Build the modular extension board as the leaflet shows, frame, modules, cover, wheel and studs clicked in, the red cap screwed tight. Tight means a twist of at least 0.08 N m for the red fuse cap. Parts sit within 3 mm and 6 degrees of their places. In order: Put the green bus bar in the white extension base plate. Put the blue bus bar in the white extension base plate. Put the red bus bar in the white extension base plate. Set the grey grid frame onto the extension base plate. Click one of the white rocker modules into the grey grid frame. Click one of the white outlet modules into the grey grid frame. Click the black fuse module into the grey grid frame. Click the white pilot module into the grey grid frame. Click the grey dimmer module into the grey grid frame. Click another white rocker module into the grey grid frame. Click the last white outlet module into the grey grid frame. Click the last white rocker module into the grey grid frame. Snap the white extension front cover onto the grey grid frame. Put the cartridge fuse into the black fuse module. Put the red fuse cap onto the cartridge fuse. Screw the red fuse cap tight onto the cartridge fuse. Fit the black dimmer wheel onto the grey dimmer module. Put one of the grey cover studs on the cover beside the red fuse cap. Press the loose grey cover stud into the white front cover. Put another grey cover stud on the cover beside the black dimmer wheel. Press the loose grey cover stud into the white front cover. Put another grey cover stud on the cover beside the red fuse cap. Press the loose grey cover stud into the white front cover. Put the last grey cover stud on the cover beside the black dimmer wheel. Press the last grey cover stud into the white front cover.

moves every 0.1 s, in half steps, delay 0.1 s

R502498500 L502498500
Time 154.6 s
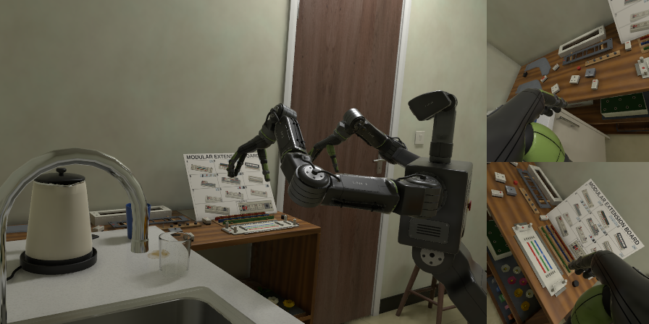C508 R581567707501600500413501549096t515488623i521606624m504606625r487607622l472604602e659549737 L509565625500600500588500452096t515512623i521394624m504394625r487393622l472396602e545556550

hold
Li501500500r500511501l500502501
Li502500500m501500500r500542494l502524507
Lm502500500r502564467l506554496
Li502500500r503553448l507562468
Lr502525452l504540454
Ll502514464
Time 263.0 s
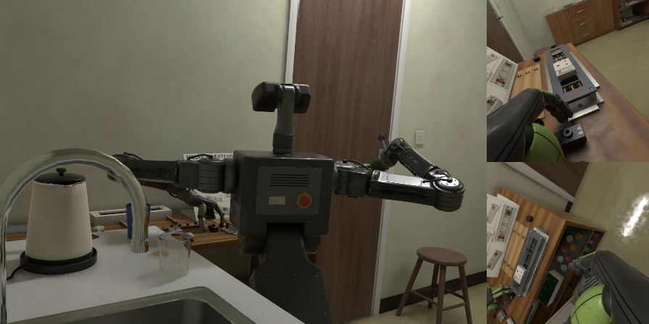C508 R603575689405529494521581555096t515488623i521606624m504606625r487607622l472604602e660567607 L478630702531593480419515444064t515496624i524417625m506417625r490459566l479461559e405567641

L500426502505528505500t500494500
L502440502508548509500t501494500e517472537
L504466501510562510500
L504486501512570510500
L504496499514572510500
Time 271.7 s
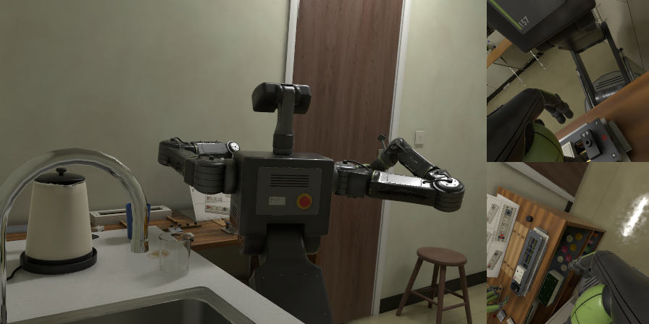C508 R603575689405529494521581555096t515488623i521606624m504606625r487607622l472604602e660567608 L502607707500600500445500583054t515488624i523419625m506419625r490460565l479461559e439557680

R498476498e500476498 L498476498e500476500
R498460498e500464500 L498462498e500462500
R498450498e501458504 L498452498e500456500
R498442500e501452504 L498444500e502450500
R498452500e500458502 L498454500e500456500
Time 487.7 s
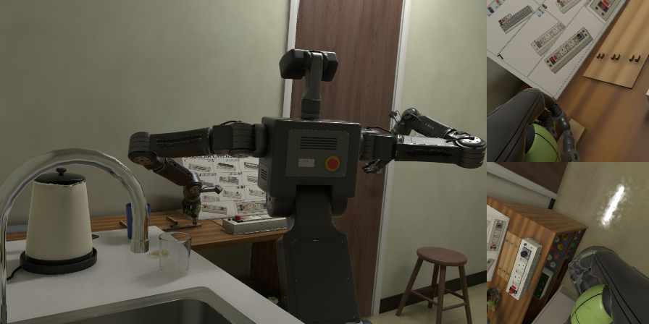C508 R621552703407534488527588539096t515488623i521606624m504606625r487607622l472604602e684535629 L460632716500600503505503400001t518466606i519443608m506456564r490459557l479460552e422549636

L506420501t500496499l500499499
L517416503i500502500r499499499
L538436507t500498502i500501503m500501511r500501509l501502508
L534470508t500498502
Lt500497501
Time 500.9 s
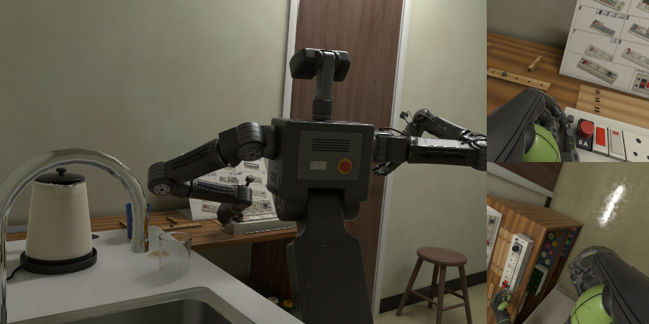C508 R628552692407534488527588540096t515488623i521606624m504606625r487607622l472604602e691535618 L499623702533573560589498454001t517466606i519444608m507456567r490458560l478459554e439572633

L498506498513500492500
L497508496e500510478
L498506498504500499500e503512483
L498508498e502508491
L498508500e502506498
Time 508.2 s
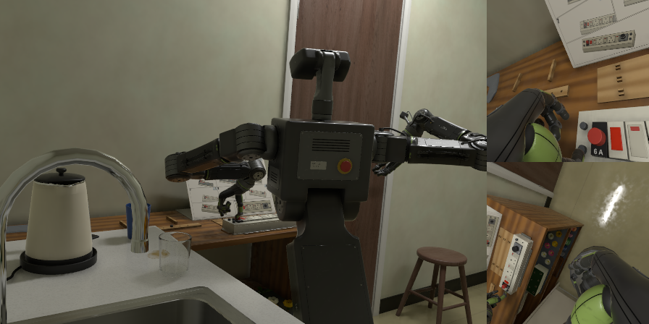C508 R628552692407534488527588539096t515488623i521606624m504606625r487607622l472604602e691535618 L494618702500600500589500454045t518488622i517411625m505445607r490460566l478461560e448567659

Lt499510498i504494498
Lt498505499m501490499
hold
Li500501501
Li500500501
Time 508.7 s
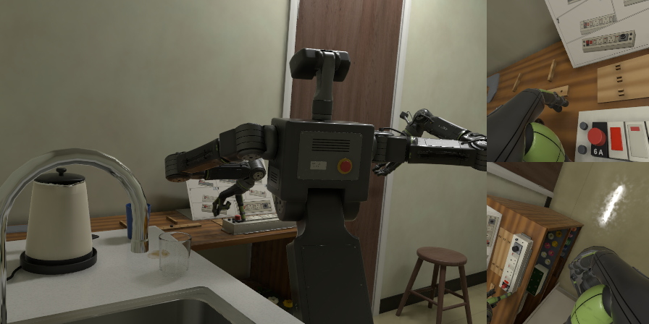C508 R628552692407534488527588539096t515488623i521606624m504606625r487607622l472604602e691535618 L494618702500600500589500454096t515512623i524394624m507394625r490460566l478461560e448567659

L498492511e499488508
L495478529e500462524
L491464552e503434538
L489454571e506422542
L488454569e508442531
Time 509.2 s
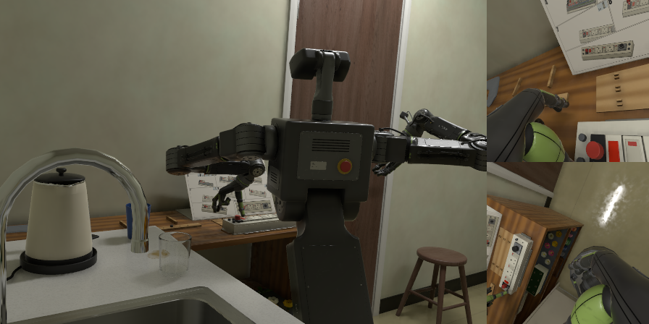C508 R628552692407534488527588539096t515488623i521606624m504606625r487607622l472604602e691536618 L493614708500600500589500454096t515512623i524396625m507394625r490460566l478461560e448559663

L490466547e507472517
L494482523e506488509
L498492509
hold
hold
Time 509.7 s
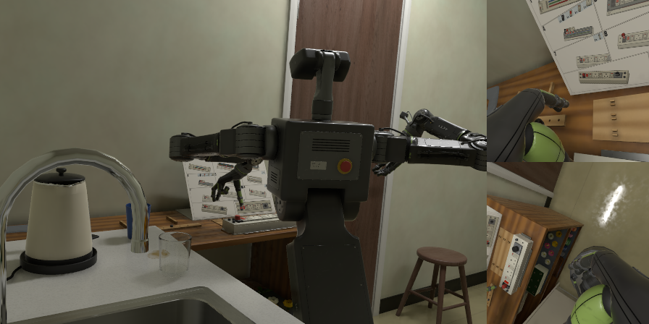C508 R628552692407534488527588539096t515488623i521606624m504606625r487607622l472604602e691536618 L492607720500600500589500454096t515512623i524396625m507394625r490460566l478461560e450551668

hold
L493500497500498500500
L475500495500494500500
L441500491500484500500
L405502483500476502500e459490453
L375502474500468502500e450480438
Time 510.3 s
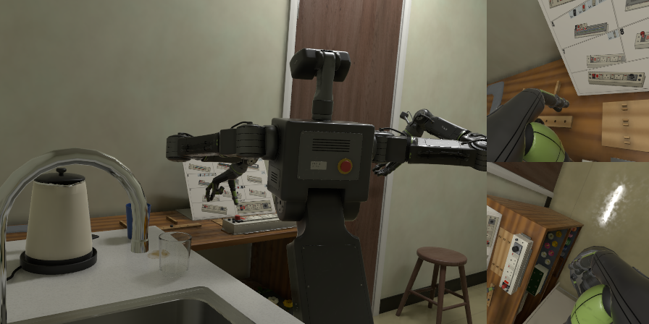C508 R628552692407534488527588539096t515488623i521606624m504606625r487607622l472604602e691536618 L484608719500600500592500461096t515512623i524396625m507394625r490460566l478461560e447551665

L359500463500462502500e448480426
L357498451501458504500e450482420
L368496445501460504500e459484422
L387494448500466502500e469486431
L417494457500476502500e477490443
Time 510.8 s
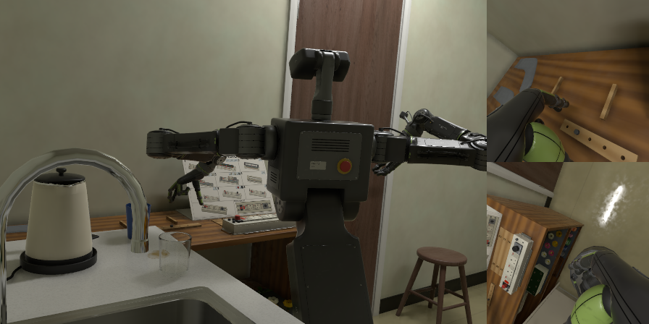C508 R628552692407534488527588540096t515488623i521606624m504606625r487607622l472604602e691536618 L448608707497600500600503495096t515512623i524396625m507393625r490460566l478461560e434546646

L452496472500486502500e488494466
L481498487500494502500
hold
hold
hold
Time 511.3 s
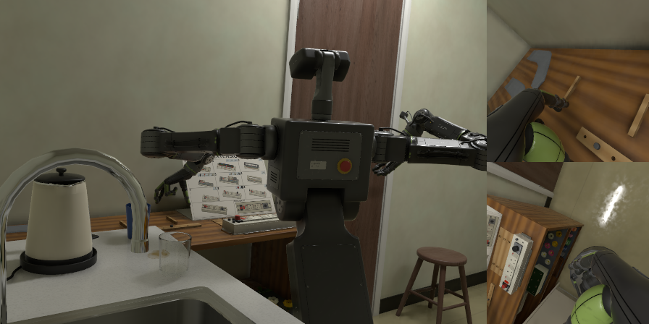C508 R628552692407534488527588540096t515488623i521606624m504606625r487607622l472604602e691535618 L439607702496600500600504505096t515512623i524396625m507393625r490460566l478461560e431544637

L500498500
hold
hold
L502498500
hold
L500498500
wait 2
L500516500t500486502i500512501m500512500
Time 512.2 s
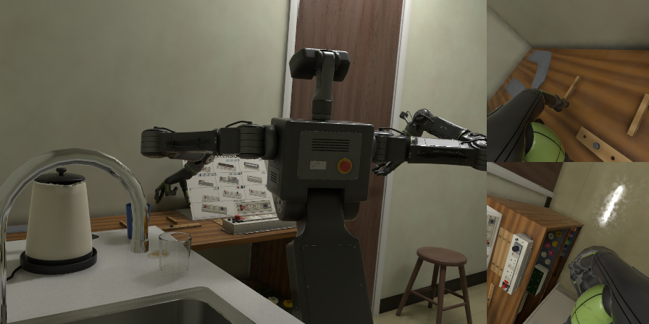C508 R628552692407534488527588539096t515488623i521606624m504606625r487607622l472604602e691535618 L439607702496600500600504504096t515512623i524396625m507393625r490460566l478461560e431544638

L500536500
L500556498t500486501i500511500m500512500
L500566498i500508499m500512500
L500558498i500509500m500512500
L500540500i500511500m500512500
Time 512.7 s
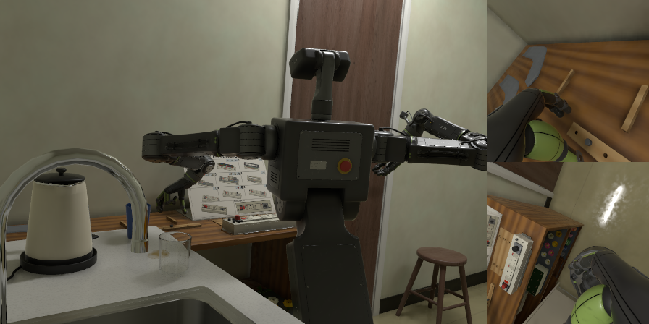C508 R628552692407534488527588540096t515488623i521606624m504606625r487607622l472604602e691535618 L439618702496600499600504504073t515497626i524410626m507408625r490460566l478461560e432549639

L500518500t500499498i500512500m500512500
Lt500492499i500511500m500512500
L500498498t500490500i500512500m500512500
Lt500489500i500513500m500512500
Lt500489500i500506500m500508500
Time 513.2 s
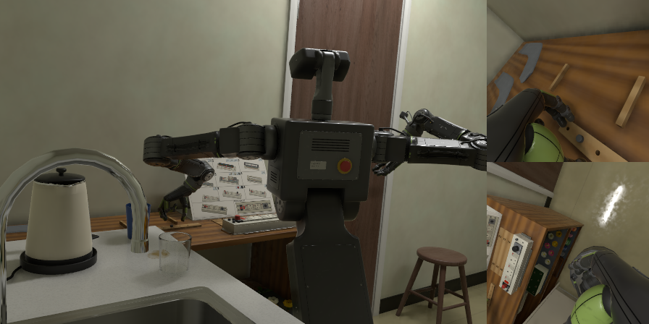C508 R628552692407534488527588540096t515488623i521606624m504606625r487607622l472604602e691535618 L439623702496600500600504504047t515489624i524427626m506427626r490460566l478461560e433551640

Lt500489500i500507500m500506500
Lt500489500m500504500
Lt500489500
Lt500497499i500503499m500503499l501500499
L500502498t500496500i500500499m500500499l501500500
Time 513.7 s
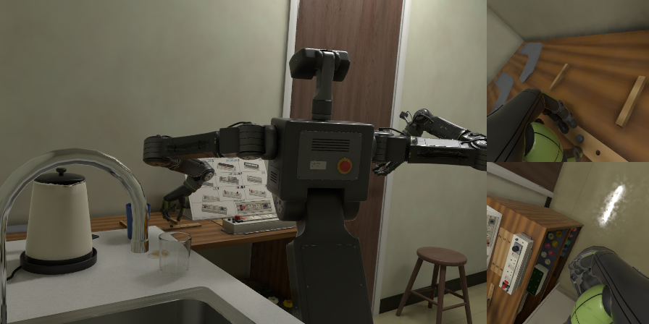C508 R628552692407534488527588539096t515488623i521606624m504606625r487607622l472604602e691535618 L439623702496600500600504504021t515474625i524438626m506437626r490460566l478461560e433551640

L500516500t500497499i500501499m500501499l500500499
L500530500t501493498i499502499m500503499r500500497l500500498e503506507
L500532500t500498500i500499501m500499501r500499500l500499500
L500522500t500498500i500500501m499500500
L500512498t500496500i500501500m500501500r500499498l500499498
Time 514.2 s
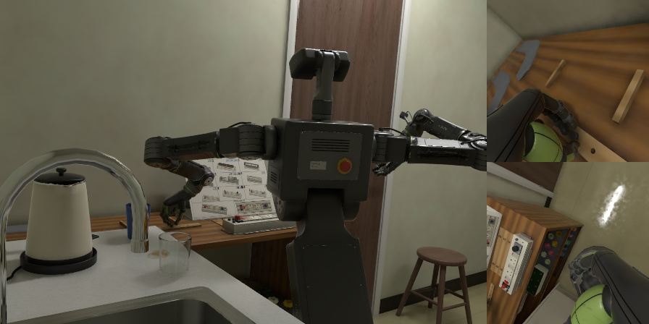C508 R628552692407534488527588539096t515488623i521606624m504606625r487607622l472604602e691536618 L439628702496600500600504504012t516467623i523440625m506440624r490460564l479461558e434552641

Lt500501501i500499500m500499500r500500501l500500501
Lt500503501i500499500l500501501
Lr500500502l500500501
Lt500504501r500500501l500500501
L498506498500500498500t500498501i500505500m500504500
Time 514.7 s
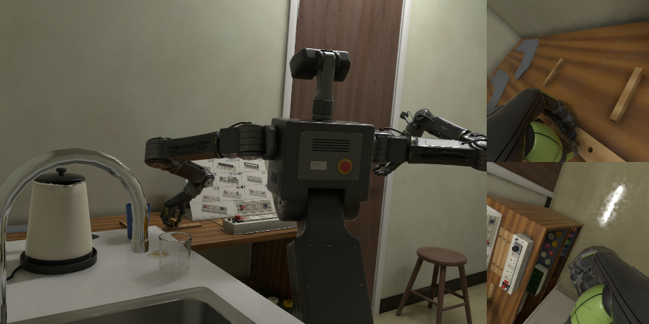C508 R628552692407534488527588540096t515488623i521606624m504606625r487607622l472604602e691535618 L439629702496600500600504504014t515467624i523438625m506438625r490460566l478461559e434553641

L496506499500500490500t500497501
L496506499499500484500t500497500i500506500m500505500
L495506497500500488500t500495500i500506500m500499500
L498506498t500494500i500505500m500499500
Lt500495500i500505500
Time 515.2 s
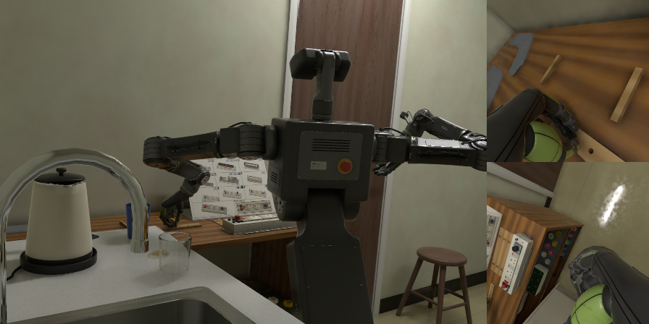C508 R628552692407534488527588540096t515488623i521606624m504606625r487607622l472604602e691535618 L438629702504600501600496505006t515464624i524444626m506442625r490460566l478461560e433552639

Lt501497499i500502499m500503500r500500499l501500499
Lt501493497i499503498m500505499r500500498l501500498
Lt501489495i498505497m500506498r500500497l501500497
Lr500500497
Lt501489496i499505498m500506498r500500497l501500497
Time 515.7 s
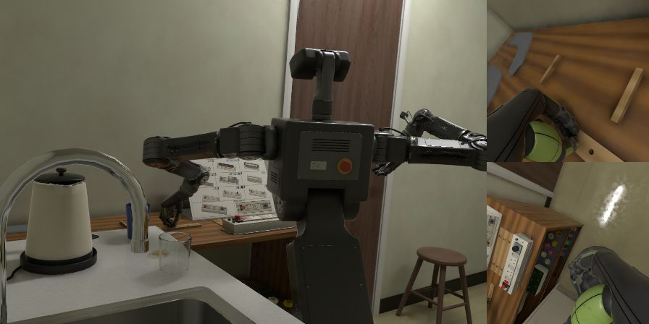C508 R628552692407534488527588540096t515488623i521606624m504606625r487607622l472604602e691536618 L438629702504600501600496505002t515462624i523447625m506442625r490460564l479461558e433552639

L502504498r500500497
L502500498t501490497r500500497l500500498
L502494498m499506498r500500497l500500498
L500488498
L500484500i499504499r500499497l500499498
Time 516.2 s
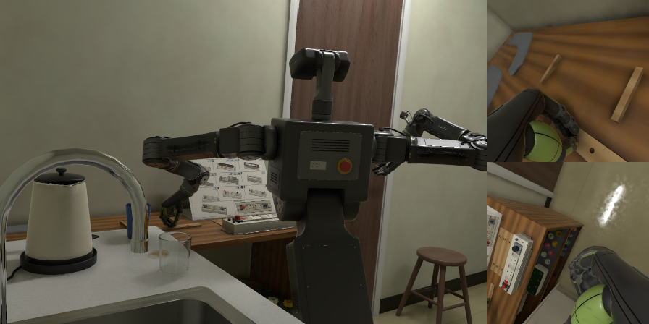C508 R628552692407534488527588539096t515488623i521606624m504606625r487607622l472604602e691536618 L439629702505600500600495504001t515461624i524448625m506442625r490460560l479460554e433552639

L500488500
hold
Lm500507497r499499498l500499498
hold
L502496500
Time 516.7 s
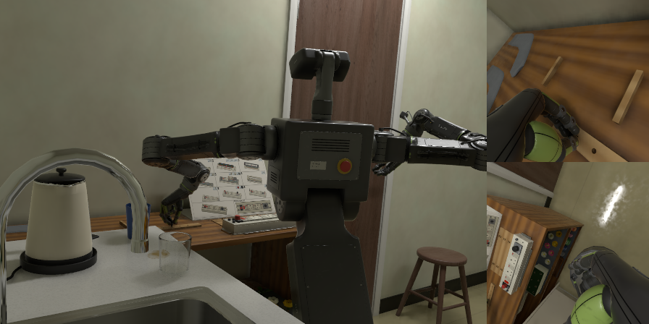C508 R628552692407534488527588540096t515488623i521606624m504606625r487607622l472604602e691536618 L439627702505600500600495504000t515461624i524448625m506443625r490459557l478459552e432551638

L515488503500504500500t500491497r500498499l500499499
L530482511500512500500
L551482523500520500500
L569486534500528500500e513500536
L581492540500534500500e519500547
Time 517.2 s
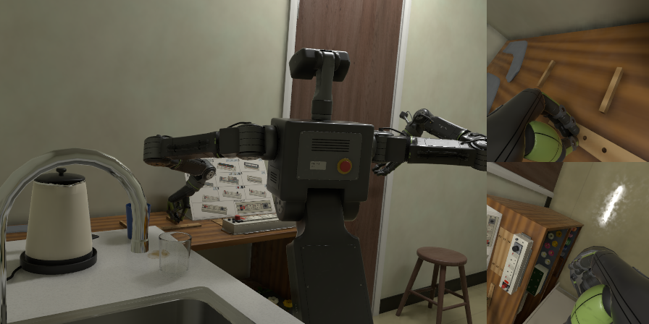C508 R628552692407534488527588540096t515488623i521606624m504606625r487607622l472604602e691535618 L447624706505600500600495494000t515461624i524448625m506443625r490457556l478458551e433551641

L586496545500536500500
L590498546500536500500
L590498546500536500500
L588498547500536500500
L588498547500536498500e537500554
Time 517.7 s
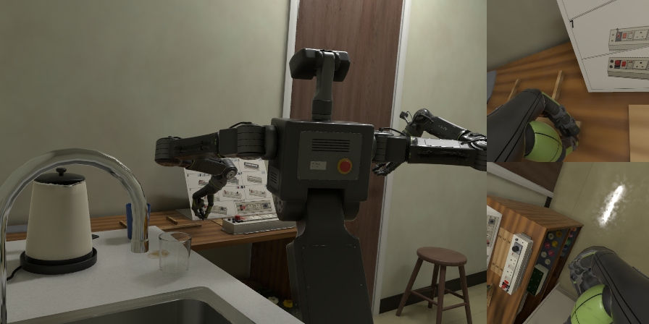C508 R628552692407534488527588539096t515488623i521606624m504606625r487607622l472604602e691536618 L470623718504600498592495461000t515461624i524448625m506443625r490457556l478458551e440553655

L588496547502538498500
L586496547502536500500
L588498547502536500500
L586498547500534500500t499491497
L586498547500534500500e554498549
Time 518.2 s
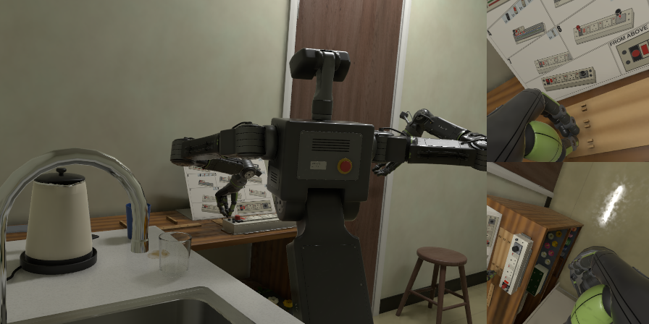C508 R628552692407534488527588539096t515488623i521606624m504606625r487607622l472604602e691535618 L494623732504600496574495433000t515461624i524448625m506443625r490457556l478458551e452554669

L586498549502534500500e555496547
L585496551502532500500e557500542
L584498549500532498500e560502540
L584496549500532498500e564502537
L584496549502532500500t499491497i500502499m500508496e565502533
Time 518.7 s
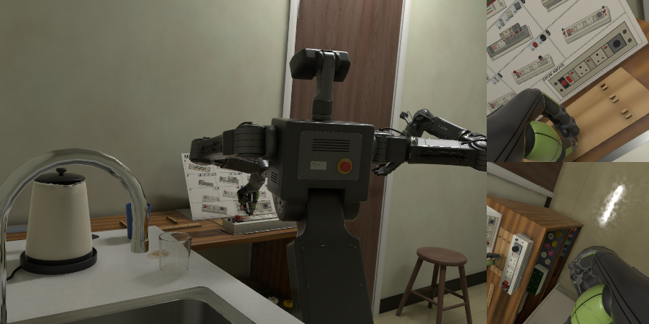C508 R628552692407534488527588539096t515488623i521606624m504606625r487607622l472604602e691536618 L517623746502600495550494414000t515461624i523448625m506443625r490457556l478458551e467554681

L584498549502532500500e569504530
L583498550502532500500e570500528
L573496543502528500500e565500522
L562496535502522500500e558500516
L539496523502514498500
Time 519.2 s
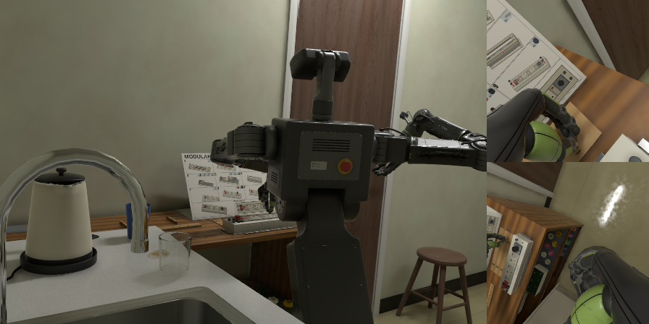C508 R628553692407534488527588539096t515488623i521606624m504606625r487607622l472604602e691536618 L539623759500600495524495403001t515461624i524449625m507443625r490457556l478458551e485555689

L518498511502508498500
L504498501t499492497i499501500m499507496
Lt499494498i499500500m499506497
hold
Ll500500501
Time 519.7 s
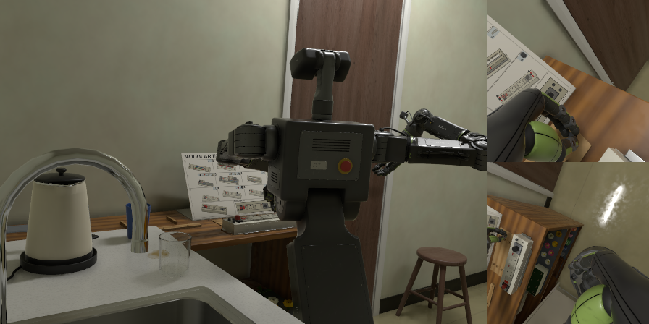C508 R628552692407534488527588539096t515488623i521606624m504606625r487607622l472604602e691535618 L543623762501600495519495402001t515461624i524448625m506443625r490457556l478458551e491555690

hold
hold
hold
L497498496
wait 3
L510480486
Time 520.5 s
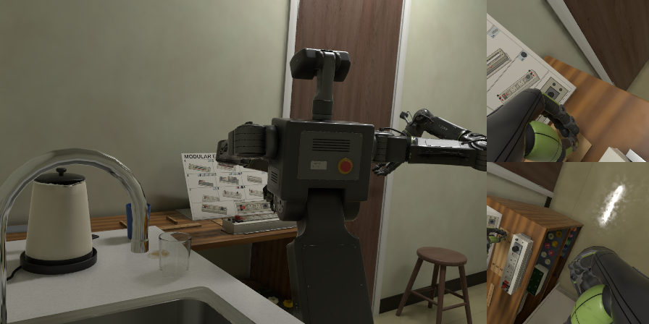C508 R628552692407534488527588539096t515488623i521606624m504606625r487607622l472604602e691535618 L543623762501600495519495402001t515461624i523448625m506443625r490457556l478458551e490555690

L523462471
L531460460
L536470451
L539482446
L540492444e513494504
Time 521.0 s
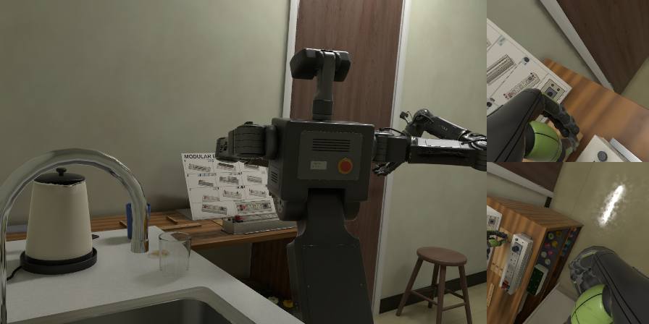C508 R628552692407534488527588539096t515488623i521606624m504606625r487607622l472604602e691535618 L549616754501600495519495402001t515461624i523448625m506443625r490457556l478458551e490552691

L542498441
L538500444
L529510458
L518514474
L506510487
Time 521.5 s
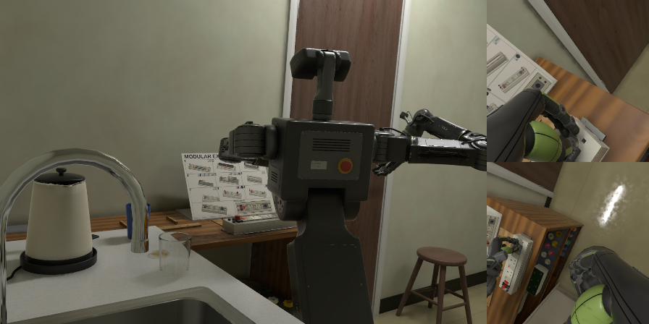C508 R628552692407534488527588539096t515488623i521606624m504606625r487607622l472604602e691535618 L560616741501600495519495402001t515461624i523448625m506443625r490457556l478458551e493553691

hold
L498500498
hold
hold
hold
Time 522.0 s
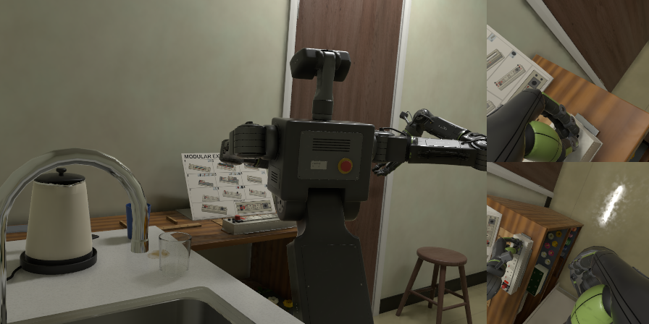C508 R628552692407534488527588539096t515488623i521606624m504606625r487607622l472604602e691535618 L561618739501600495519495402001t515461624i523448625m506443625r490457556l478458551e494554691

L498498498506500499500
L497498496511500496500
L497498494515500495500
L497498494515500495500
L499498496513500495500
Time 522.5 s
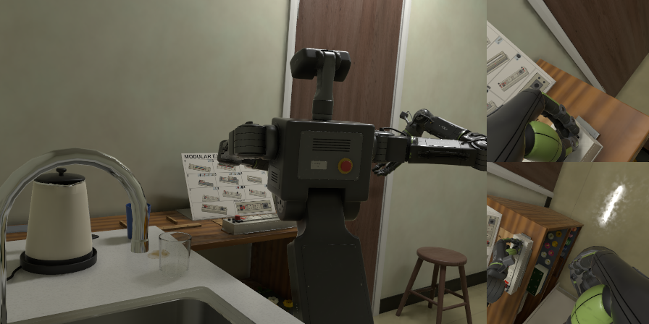C508 R628552692407534488527588539096t515488623i521606624m504606625r487607622l472604602e691535618 L561618739503600503519503402001t515461624i523448625m506443625r490457556l478458551e492555690

L499498496513500495500
L499502496
Le502498502
hold
L498498498
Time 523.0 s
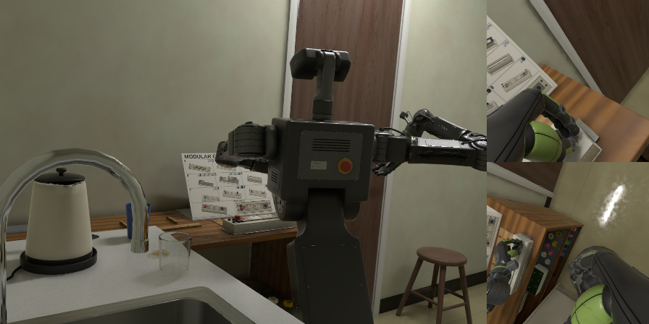C508 R628552692407534488527588539096t515488623i521606624m504606625r487607622l472604602e691535618 L561619739506599511519509402001t515461624i523448625m506443625r490457556l478458551e490557690

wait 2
L498500498502500500500
L498502498
L500506498
L500508498
L500506498
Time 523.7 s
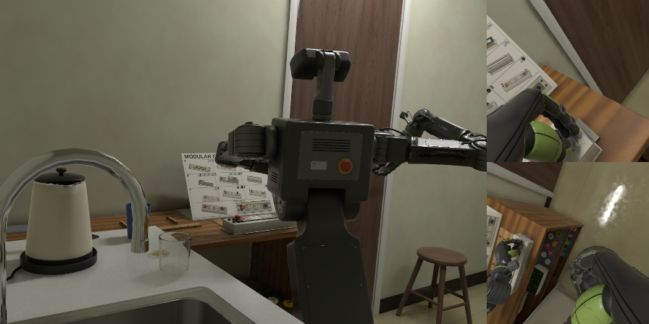C508 R628552692407534488527588539096t515488623i521606624m504606625r487607622l472604602e691536618 L561620739506599511519510402001t515461624i523448625m506443625r490457556l478458551e490557690

hold
hold
hold
L498500498t500488496i499504499m500509496r500501501l501501501
L498504498t501481492i498508497m499512494
L497508496t501479491i498508497m499513493l501500500
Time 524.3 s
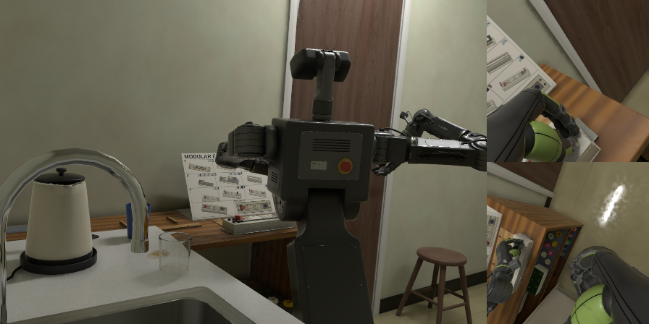C508 R628552692407534488527588539096t515488623i521606624m504606625r487607622l472604602e691536618 L561621739506599511519510402001t515461624i523448625m506443625r490457556l478458551e490558689

L499508496t501478491i498508497m499514493
L498508498t501476489i498508496m500516491r500499499
L498508498t502475488i498507497m500519490l500500499
Lt502473487i498507497m500520489
Lm499520488
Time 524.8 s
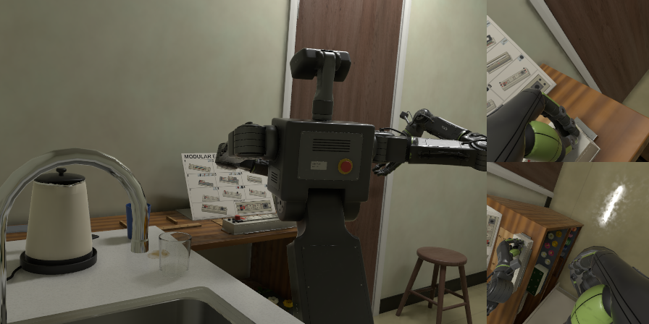C508 R628552692407534488527588540096t515488623i521606624m504606625r487607622l472604602e691536618 L561621739506599512519511402000t515458623i522452624m506442625r490457556l478458551e491558689

Li499508496
L496514499t502475487i498512493
L496516499
L498516498
Li495506497
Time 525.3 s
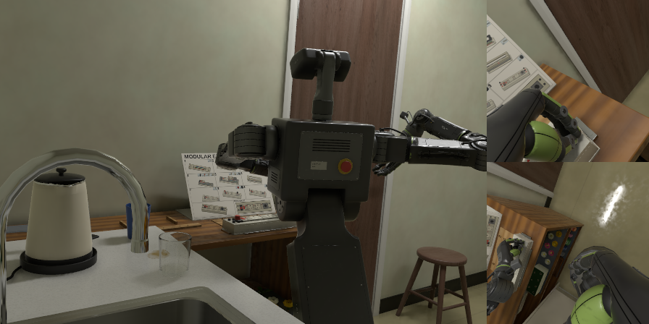C508 R628552692407534488527588540096t515488623i521606624m504606625r487607622l472604602e691536618 L561622739506599512519511402000t515458623i525455622m505442625r490457556l478458551e491558689

L498514498498500500500
hold
Lt502475488i497511495
L496518501
L496520499
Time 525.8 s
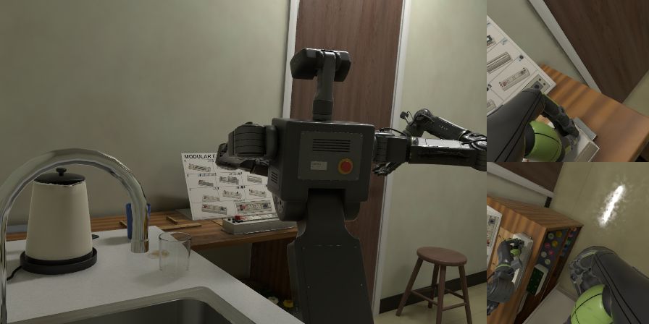C508 R628552692407534488527588540096t515488623i521606624m504606625r487607622l472604602e691536618 L561622739506599512519511402000t513458622i521452623m505441625r490457556l478458551e491559689

Lt508472486i501510495m500519492
hold
hold
hold
L495516505m503509495
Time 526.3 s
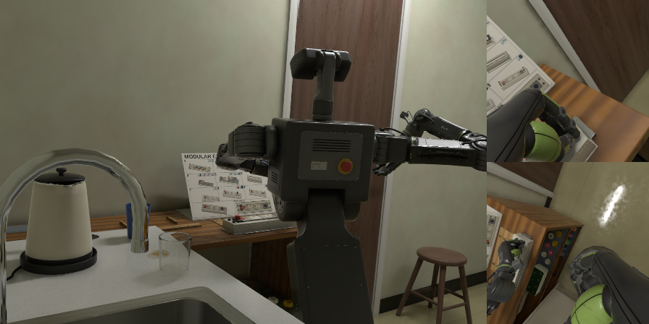C508 R628552691407534488527588540096t515488623i521606624m504606625r487607622l472604602e691536618 L561622738506599512519511402000t513453621i523454623m502449622r490457556l478458551e491559689

Lt506478489i497508496m503509496
L494512503t505486494i498502498m503505498r500501502l500501501
L496510503t502504500i500491501m502495501r500503504l501501503
L498506502t502516503i502487502m502488503r500502508l501502507
L500502502t501518504i502487502m502487503r500501505l501501505
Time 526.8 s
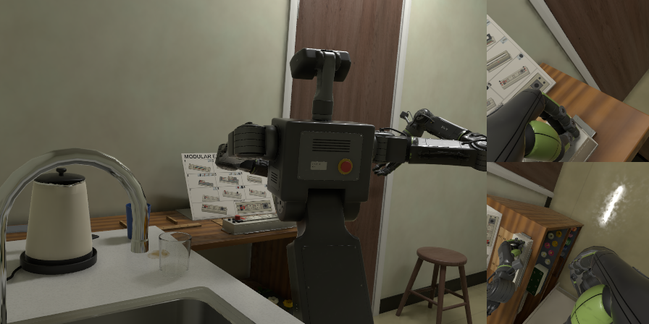C508 R628552691407534488527588540096t515488623i521606624m504606625r487607622l472604602e691536618 L561622738505599512519511402000t514453621i522452623m504448622r490458558l478459552e491559689

L501498504i502483503m502485504r500500503
L501494506t502517505i502481504m502485504r500500502l500500502
L501488508t502516504i502480504m503485504e503488504
L501482514500500500500t501515503i501481504m503486504r500500502
L497476527494500503500t500508501i500481504m503487504r500500502l500500501
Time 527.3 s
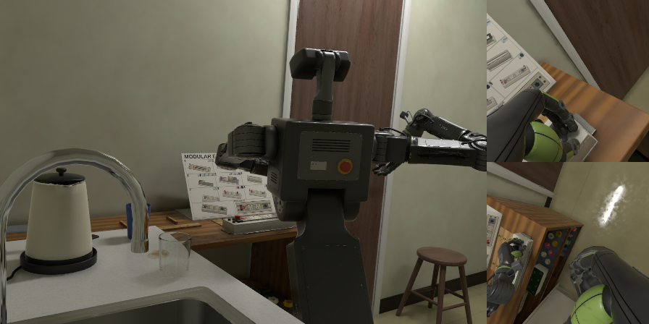C508 R628552691407534488527588540096t515488623i521606624m504606625r487607622l472604602e691535618 L561621737505599511519509402013t515469624i524443623m505439624r490459564l479460558e491558689

L494480532487502506500t499499500i499496501m502495502
L489480528485500507500t499495499i499507499m499505499
L490482522487500506500i500510499m499508498l500501501
L494488511t500497499i500507499
hold
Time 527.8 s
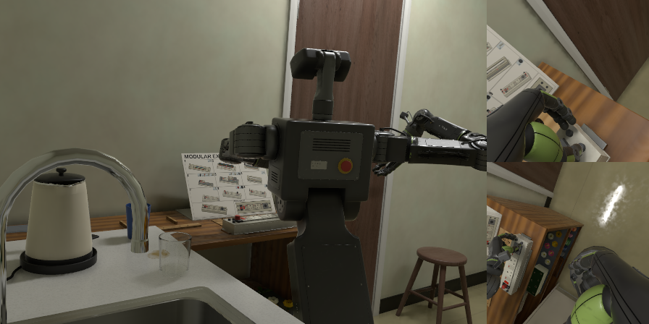C508 R628552692407534488527588539096t515488623i521606624m504606625r487607622l472604602e691535618 L560616744500600501519501402024t515472625i524433626m507432626r490459566l478461559e493553691

hold
hold
L499504494513500502500
L501510492523500504500
L501514492521500504500e510510500
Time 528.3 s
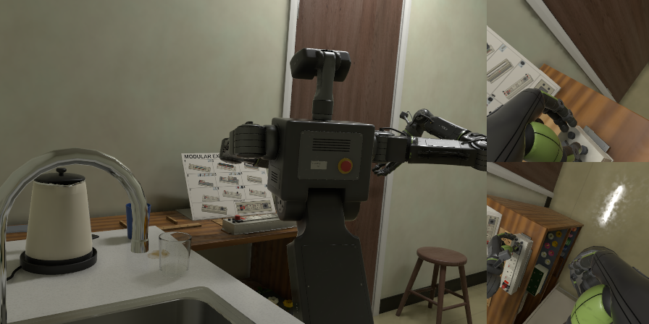C508 R628552692407534488527588539096t515488623i521606624m504606625r487607622l472604602e691535618 L559617744499600506518506402020t515471624i524435626m507435625r490459566l478461560e494553691

L501516494515500503500e510506500
L499516496509500502500
L497520496
L496520499
hold
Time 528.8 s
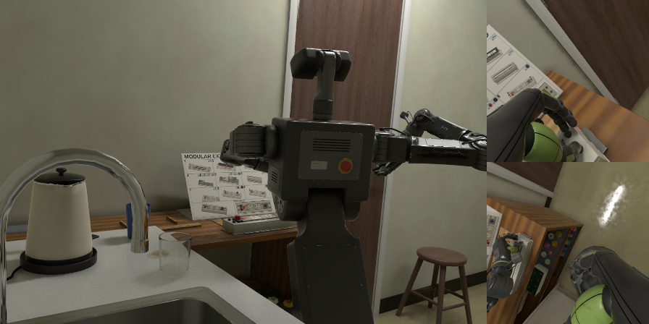C508 R628552691407534488527588540096t515488623i521606624m504606625r487607622l472604602e691535618 L560619743497599516518516403019t514469623i524435626m507435625r490459566l478461560e495555691

hold
L494508503t501510502i500493500m499494500
L494494501t501526501i500482500m499482500
L496474501t501531500i500481500m500481500
L497450494t500523499
L493428473496500499500t500504500e483460505
